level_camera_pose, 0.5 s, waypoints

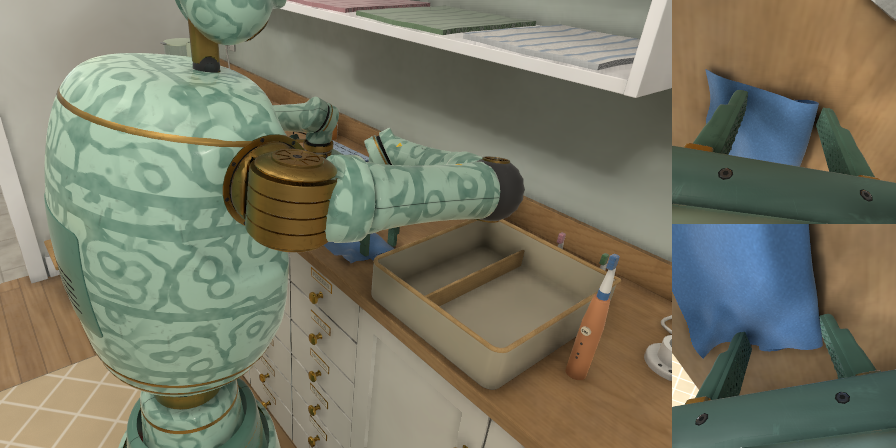R 108 577 937, 0 100 0, 82 0 57, 64. L -29 577 1131, -1 100 -1, 82 1 57, 65. Base. Camera 600, 2 49 87, 100 -3 0
R527644484500600500582500557064 L493644533499600499582501557065 B500500500

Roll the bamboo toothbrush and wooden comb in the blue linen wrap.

R527646484 L493646533500600499583501555065
